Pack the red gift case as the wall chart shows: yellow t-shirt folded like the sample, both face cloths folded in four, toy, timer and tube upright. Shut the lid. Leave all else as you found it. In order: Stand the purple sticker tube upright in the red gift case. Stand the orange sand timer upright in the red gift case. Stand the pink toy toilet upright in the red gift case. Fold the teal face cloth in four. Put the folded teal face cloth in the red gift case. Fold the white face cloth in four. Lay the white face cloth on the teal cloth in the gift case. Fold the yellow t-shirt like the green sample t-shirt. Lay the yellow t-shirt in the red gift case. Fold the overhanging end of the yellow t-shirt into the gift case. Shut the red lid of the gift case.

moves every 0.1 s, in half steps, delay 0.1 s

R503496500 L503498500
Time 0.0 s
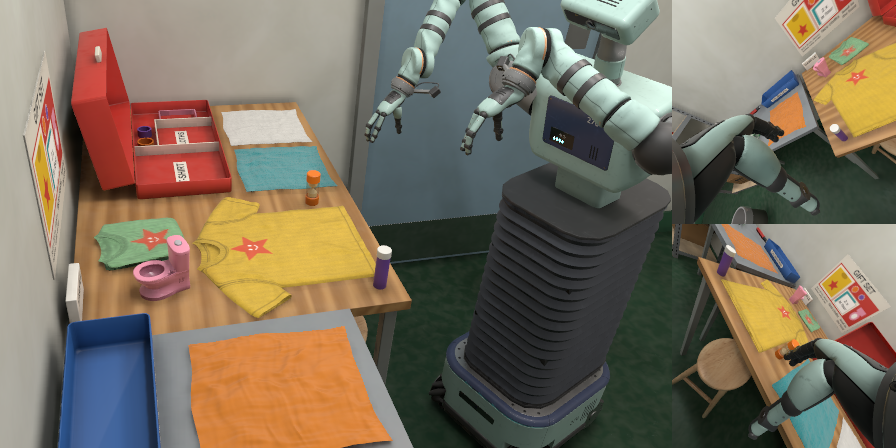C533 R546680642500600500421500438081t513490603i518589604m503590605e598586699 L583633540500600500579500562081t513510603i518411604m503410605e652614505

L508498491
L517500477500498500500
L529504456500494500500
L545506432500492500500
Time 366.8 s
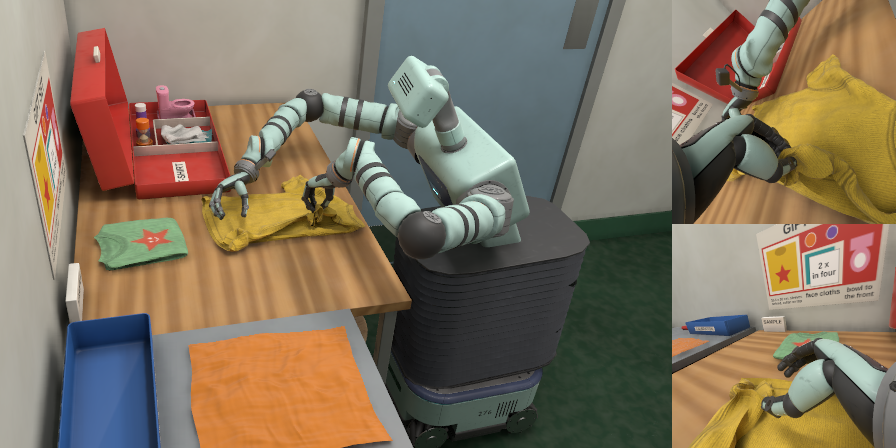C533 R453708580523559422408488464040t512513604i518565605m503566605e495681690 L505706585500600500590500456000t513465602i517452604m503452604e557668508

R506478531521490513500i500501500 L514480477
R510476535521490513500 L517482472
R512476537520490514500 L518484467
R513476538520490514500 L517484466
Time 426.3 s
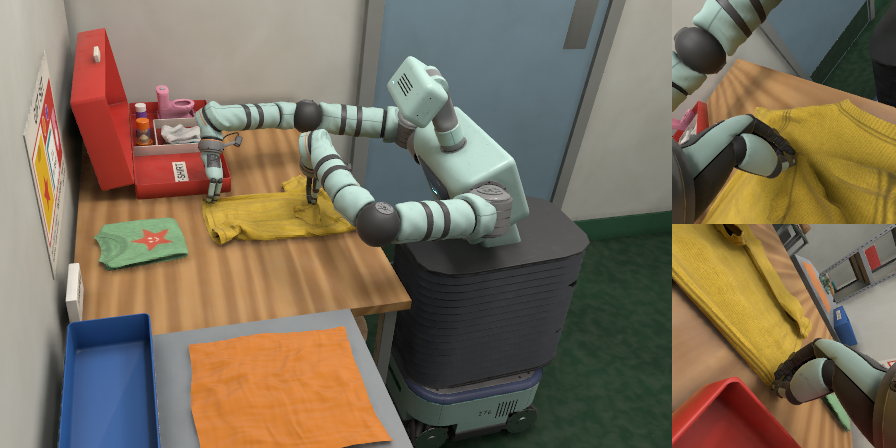C533 R435718608482598495528500404000t513536603i518547605m503547604e494684674 L501714609502599486514486402000t513462603i518452605m503456603e537677529

L501502501
L501504504
Lt501496499i500506498m500499501
L501498501t500504501i500501500m500496502
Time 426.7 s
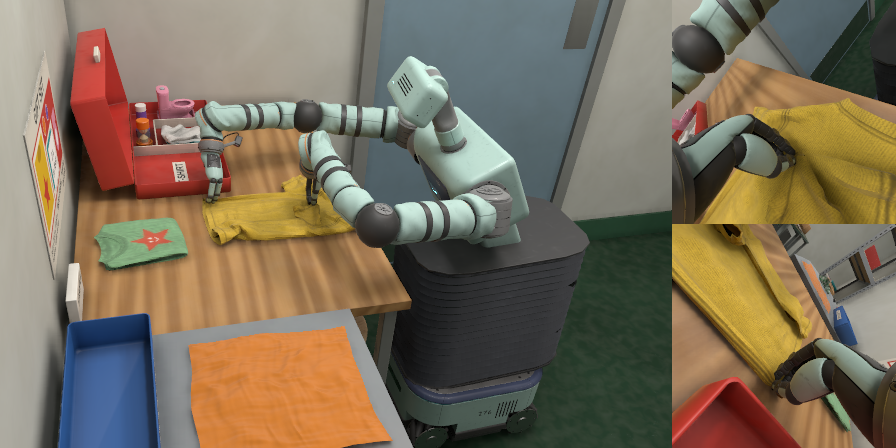C533 R435718608482598495528500404000t513536603i518547605m503547604e494684674 L501716609502599486514486402000t513462603i518452605m503456603e536678529

L501496501t500510502i500497500m500493502
Lt500511501i500495500m500493501
L501498501
Lt500504500i500498500
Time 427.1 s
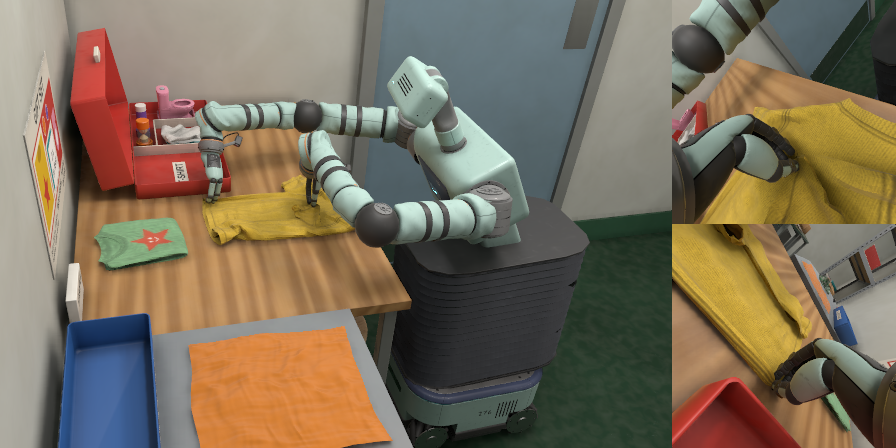C533 R435718608482598495528500404000t513536603i518547605m503547604e494684674 L501716609502599486514486402010t513472604i518449605m503449605e536678529

hold
L503496500t500503500i500498500m500498500
L503496500501498501500
L501494501503496500500i500497500m500497500
L501484501503494500500
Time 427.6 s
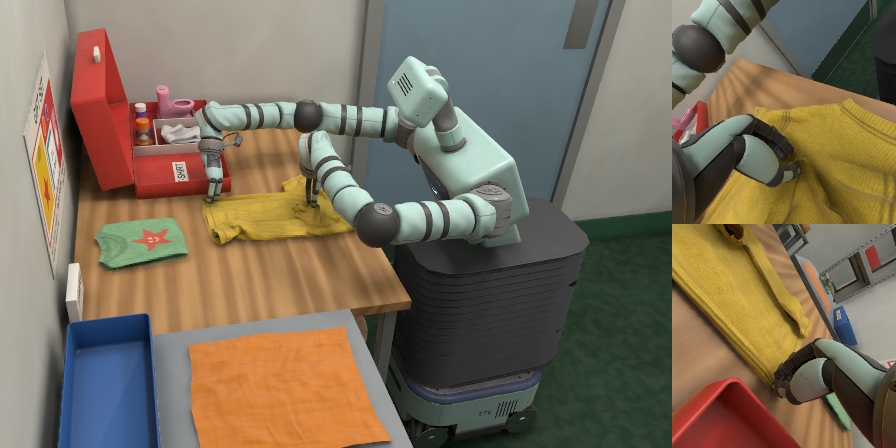C533 R435718608482598495528500404000t513536603i518547605m503547604e494684674 L501715610502599487515487402016t512475604i518446605m503447605e536678529

L501474504504490501500t500502500i500498500m500498500
L501468504507488501500
L500468506507486501500t500503500i500498500m500498500
L497472511506480503500
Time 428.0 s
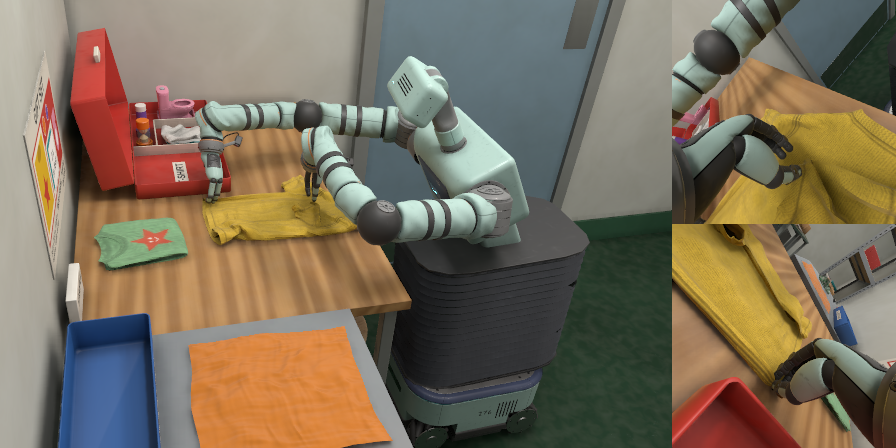C533 R435718608482598494528500404000t513536603i518547605m503547604e494684674 L501710611502600491524491403020t512477604i518444605m503444605e537675528

L496478521506474503500t500503500i500497500m500497500
L493482533504472501500e494478520
L492484542506470503500t500503500i500497500m500497500e492474528
L489486548506470503500
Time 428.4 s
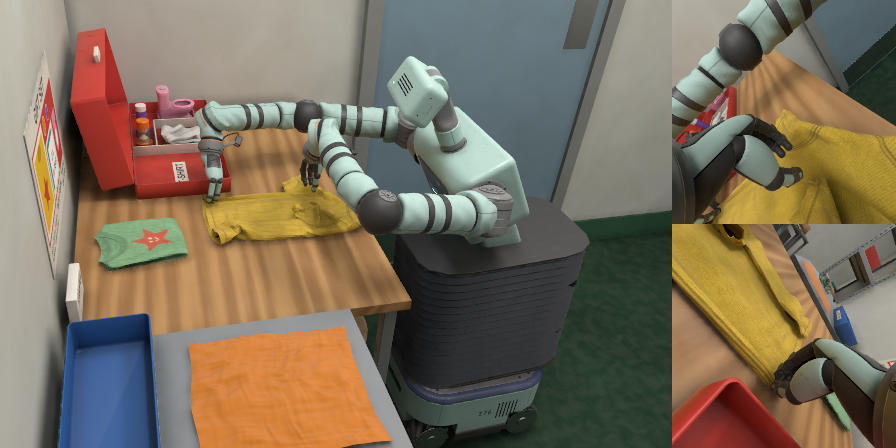C533 R435718608482598495528500404000t513536603i518547605m503547604e494684674 L499706618502600495544495411026t512480604i518441605m503441605e537669532

L489490548506470503500t501503500i500497500m500497500
L490494547504470504500
L492498542503472503500t500503500i500497500m500497500
L490504541503474503500
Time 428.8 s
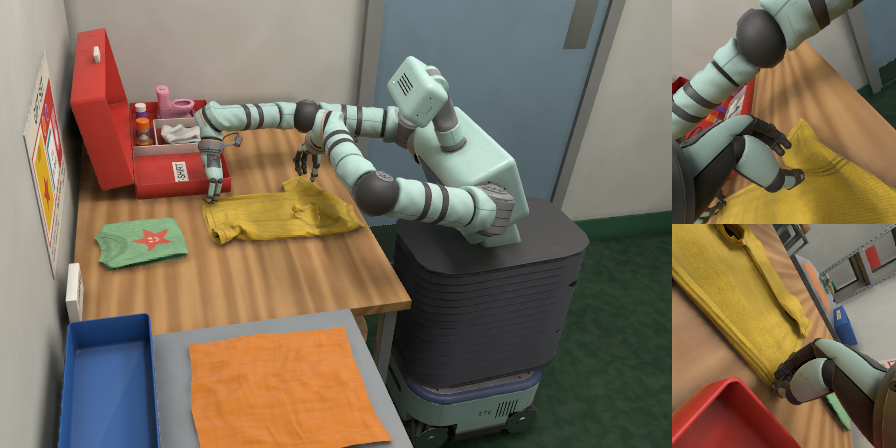C533 R435718608482598495528500404000t513536603i518547605m503547604e494684674 L496705627501600498561498421031t513482604i518439605m503439605e535665539

L490510538501474501500t500503500i500497500m500497500
L492514537501476501500i500498500
L493516535501478501500
L494512525501482501500
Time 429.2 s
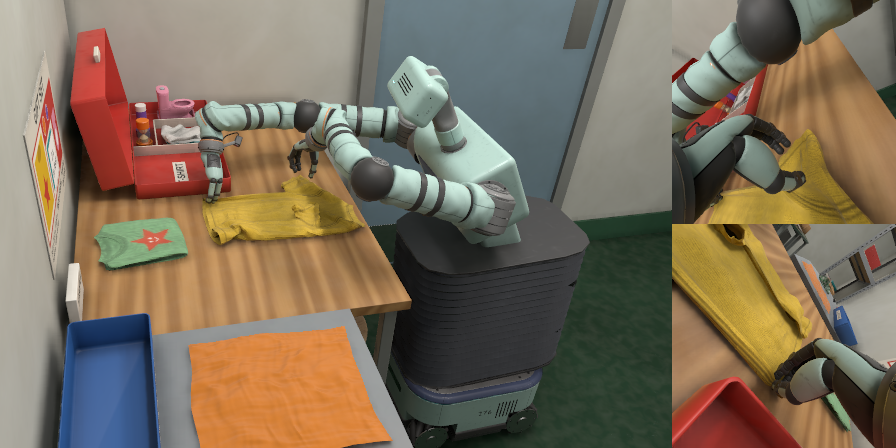C533 R435718609482598495528500404000t513536603i518547605m503547604e494684674 L493709637501600500577499436037t513485604i518436605m503436605e533661551

L497508514500488503500
L501502507
hold
hold
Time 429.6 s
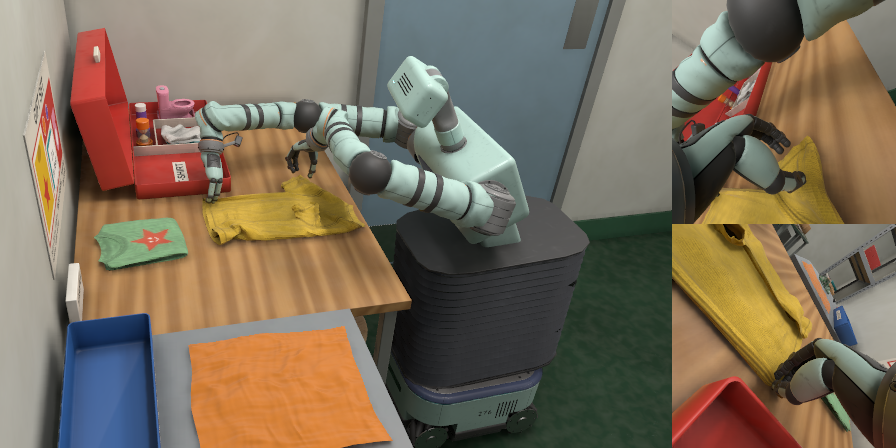C533 R435718609482598494528500404000t513536603i518547605m503547604e494684674 L493710639500600500580500440037t513485604i518436605m503436605e532661554

hold
hold
hold
L503496497
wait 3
L501502499
